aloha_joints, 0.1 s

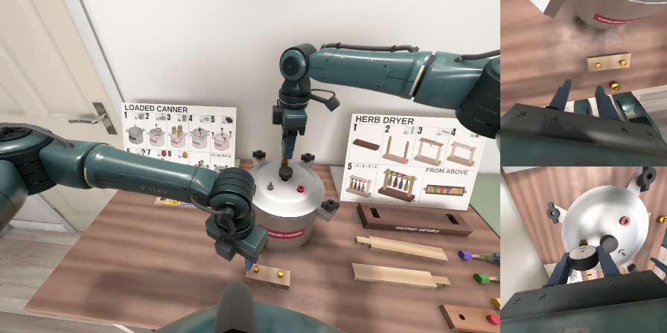R joints 104 24 -103 74 104 -87 142, 549 -127 252, 0 0 -100, -100 7 0, 48. L joints 88 18 -101 116 -97 80 -114, 319 10 128, -1 0 -100, -56 -83 0, 45. Torso joints 481. Base. Camera 114 -4 568, 75 -4 -65, -6 -100 0
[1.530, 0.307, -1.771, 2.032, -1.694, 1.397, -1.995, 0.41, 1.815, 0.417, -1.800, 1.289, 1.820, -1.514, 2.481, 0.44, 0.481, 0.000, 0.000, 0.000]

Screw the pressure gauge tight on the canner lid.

[1.530, 0.306, -1.771, 2.031, -1.694, 1.397, -1.995, 0.41, 1.816, 0.420, -1.800, 1.290, 1.820, -1.514, 2.483, 0.35, 0.481, 0.000, 0.000, 0.000]
